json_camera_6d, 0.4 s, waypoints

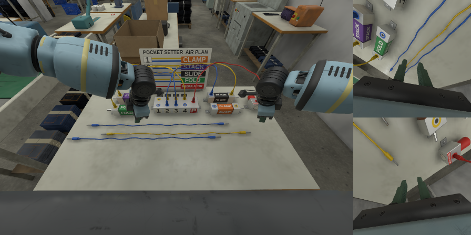R 381 -5 535, 41 51 76, 34 -86 39, 28. L -175 -3 522, -36 50 79, 37 85 -37, 28. Base. Head 0 52. Camera 1331, 0 -61 -79
{"right": {"position": [0.381, -0.005, 0.535], "rotation": [-0.850, -0.096, 0.518, 0.335, -0.857, 0.392], "gripper": 0.028}, "left": {"position": [-0.175, -0.003, 0.522], "rotation": [0.855, -0.156, 0.494, 0.371, 0.851, -0.373], "gripper": 0.028}, "base": [0.000, 0.000, 0.000], "head": [-0.001, 0.909]}

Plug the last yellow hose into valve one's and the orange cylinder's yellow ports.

{"right": {"position": [0.345, 0.019, 0.541], "rotation": [-0.769, 0.270, 0.580, 0.109, -0.838, 0.535], "gripper": 0.028}, "left": {"position": [-0.267, 0.022, 0.528], "rotation": [0.769, 0.270, 0.580, 0.105, 0.841, -0.531], "gripper": 0.028}, "base": [0.000, 0.000, 0.000], "head": [-0.001, 0.909]}
